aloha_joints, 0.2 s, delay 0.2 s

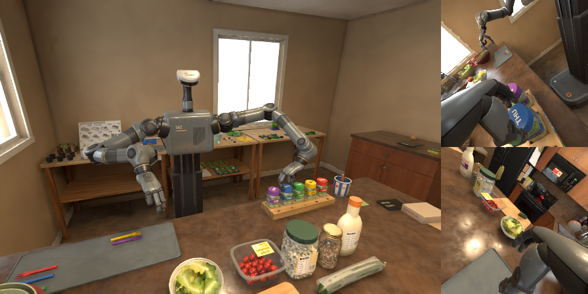R joints 17 68 -21 133 53 -69 34, 521 -216 203, 1 1 -100, 94 35 1, 70, tips 17 3 124, 27 90 125, 6 90 125, -13 40 67. L joints 52 104 -72 93 145 -68 -98, 431 466 143, 0 -1 -100, -12 99 -1, 55, tips 17 -10 123, 27 -81 125, 6 -82 125, -13 -42 56. Torso joints 787. Base. Camera 1308 -195 701, -90 29 -32, 30 95 1
[0.905, 1.809, -1.264, 1.632, 2.532, -1.194, -1.705, 0.57, 0.017, -0.010, 0.123, 0.027, -0.081, 0.125, 0.006, -0.082, 0.125, -0.013, -0.042, 0.056, 0.293, 1.190, -0.359, 2.315, 0.919, -1.206, 0.594, 0.73, 0.017, 0.003, 0.124, 0.027, 0.090, 0.125, 0.006, 0.090, 0.125, -0.013, 0.040, 0.067, 0.787, 0.000, 0.000, 0.000]

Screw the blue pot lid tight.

[0.807, 2.048, -1.270, 1.958, 2.498, -0.601, -1.059, 0.73, 0.017, -0.003, 0.123, 0.028, -0.090, 0.125, 0.006, -0.090, 0.124, -0.013, -0.040, 0.065, 0.290, 1.191, -0.357, 2.314, 0.920, -1.204, 0.592, 0.73, 0.017, 0.003, 0.124, 0.028, 0.089, 0.125, 0.006, 0.091, 0.125, -0.013, 0.040, 0.067, 0.787, 0.000, 0.000, 0.000]
